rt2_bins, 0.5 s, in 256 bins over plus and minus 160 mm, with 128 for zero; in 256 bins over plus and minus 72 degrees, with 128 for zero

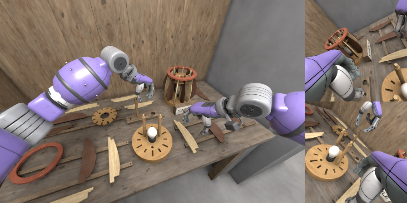R 434 -186 180, 2 2 -100, 78 62 2, 62, tips 15 8 124, 24 86 126, 6 85 125, -10 40 66. L 569 14 229, 1 3 -100, -64 77 2, 28, tips 15 -25 125, 24 -68 125, 6 -69 126, -10 -40 66. Base. Camera 147 -4 558, 76 -4 -64, -5 -100 0

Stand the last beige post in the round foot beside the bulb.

0 128 128 128 128 128 128 90 128 128 128 128 128 128 128 128 128 128 128 128 177 166 123 125 129 124 180 128 128 128 128 128 128 128 128 128 128 128 128 128 128 128
